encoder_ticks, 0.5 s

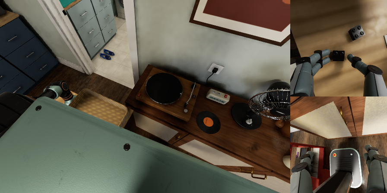R joints -42 2 81 69 -22 36, 170 -174 765, 48 34 -81, 0 -92 -39, 126, tips 0 -75 146, 12 74 147, -12 74 147. L joints -16 50 64 69 -75 -52, 235 550 870, -17 -26 -95, -90 43 5, 43, tips 0 31 145, 12 -29 146, -12 -30 146. Torso joints 926. Base. Camera 111 26 1669, 44 17 -88, 37 -93 0
1573,2075,2975,2834,1798,2463,126,0,-75,146,12,74,147,-12,74,147,1870,2617,2776,2838,1198,1458,43,0,31,145,12,-29,146,-12,-30,146,926,0,0,2048

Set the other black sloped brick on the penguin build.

1573,2075,2975,2834,1798,2463,126,0,-75,146,12,74,147,-12,74,147,1886,2602,2752,2823,1200,1443,40,0,27,145,12,-26,146,-12,-26,146,926,0,0,2048
